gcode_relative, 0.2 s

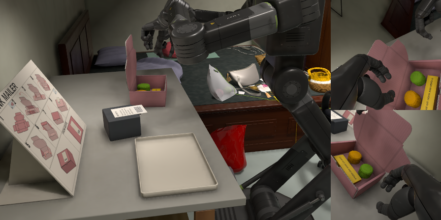R 423 -338 950, 7 22 -97, 89 43 16, 29, tips 15 25 124, 24 69 125, 7 68 125, -10 40 66, -21 39 59. L 465 -114 1035, 22 -10 -97, -66 72 -22, 24, tips 16 -28 124, 23 -66 125, 6 -67 125, -10 -40 66, -21 -39 59. Base. Camera 354 1215 1333, 5 -92 -40, -100 -4 -3

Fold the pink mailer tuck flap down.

T1 G91 G1 X-1.7 Y23.2 Z-11.1 A3.2 B3.5 C-6.5 S28.3
T2 G91 G1 X7.6 Y-2.1 Z20.0 A-3.4 B2.6 C6.9 S28.5
